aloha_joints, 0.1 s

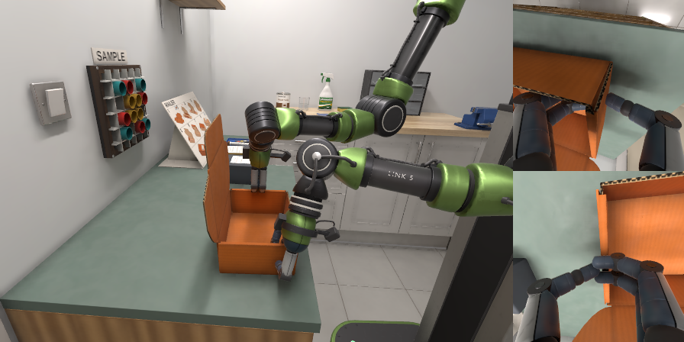R joints -21 16 79 -44 -108 -79, 537 -136 893, 1 -8 -100, -1 100 -8, 0, tips 0 -7 128, 12 1 127, -12 1 127. L joints -19 -1 96 -28 -89 -68, 493 111 847, 25 -26 -93, 6 97 -25, 16, tips 0 16 127, 12 -18 129, -12 -16 131. Torso joints 721. Base. Camera 547 569 1240, -1 -93 -38, -100 -1 3
[-0.328, -0.026, 1.667, -0.497, -1.546, -1.192, 0.13, 0.000, 0.016, 0.127, 0.012, -0.018, 0.129, -0.012, -0.016, 0.131, -0.366, 0.286, 1.382, -0.772, -1.882, -1.379, 0.00, 0.000, -0.007, 0.128, 0.012, 0.001, 0.127, -0.012, 0.001, 0.127, 0.721, 0.000, 0.000, 0.000]

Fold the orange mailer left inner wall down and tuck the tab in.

[-0.324, -0.026, 1.662, -0.498, -1.540, -1.196, 0.15, 0.000, 0.018, 0.127, 0.012, -0.020, 0.129, -0.012, -0.018, 0.131, -0.365, 0.287, 1.358, -0.770, -1.870, -1.369, 0.00, 0.000, -0.006, 0.128, 0.012, 0.004, 0.130, -0.012, 0.005, 0.131, 0.720, 0.000, 0.000, 0.000]
